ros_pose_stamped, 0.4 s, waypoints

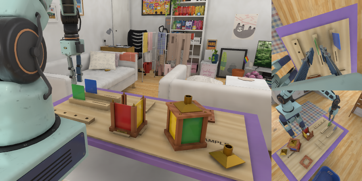R 520 298 141, 1 0 -100, 100 1 1, 28. Base. Camera -166 -337 406, 85 40 -34, 42 -91 0
pose: {position: {x: 0.5198, y: 0.2982, z: 0.1412}, orientation: {x: 0.705, y: 0.709, z: 0.002, w: 0.003}}
gripper: {position: 0.0280}
base: {forward: 0.0000, left: 0.0000, turn_left: 0.000}

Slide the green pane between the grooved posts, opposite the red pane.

pose: {position: {x: 0.5210, y: 0.2975, z: 0.1036}, orientation: {x: 0.705, y: 0.709, z: 0.002, w: -0.002}}
